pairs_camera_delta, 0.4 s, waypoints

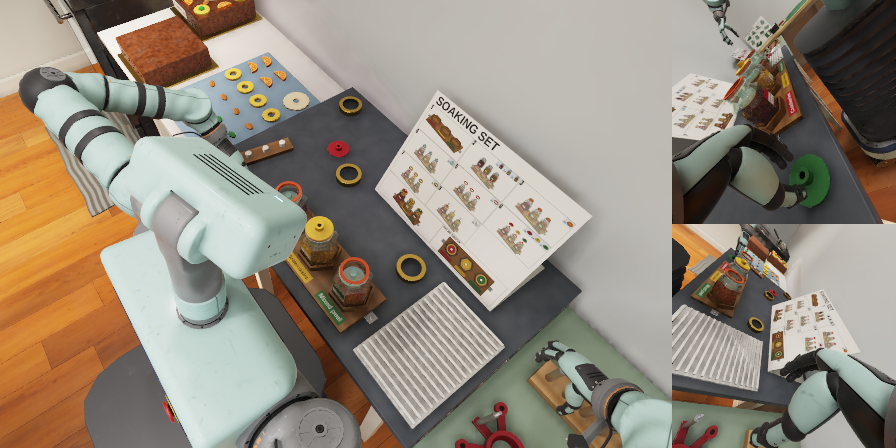R 345 252 669, -2 54 84, -9 -84 54, 67, tips 13 0 104, 20 79 106, 6 79 106. L -257 -119 1091, -3 54 84, -84 -47 27, 29, tips 13 -18 105, 20 -60 105, 6 -60 106. Base. Camera 1745, 2 -54 -84

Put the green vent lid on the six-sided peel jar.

R: position x=+0 y=+0 z=+0 grip=+1 thumb thumb_x=+0 thumb_y=+0 thumb_z=+0 index index_x=+0 index_y=+0 index_z=+0 middle middle_x=+0 middle_y=+1 middle_z=+0 | L: position x=+1 y=+15 z=+17 rotation rx=+0.0 ry=-0.3 rz=-0.3 grip=+1 thumb thumb_x=+0 thumb_y=+0 thumb_z=+0 index index_x=+0 index_y=+0 index_z=+0 middle middle_x=+0 middle_y=+0 middle_z=+0 | base forward=+0 left=+0 turn_left=+0.0
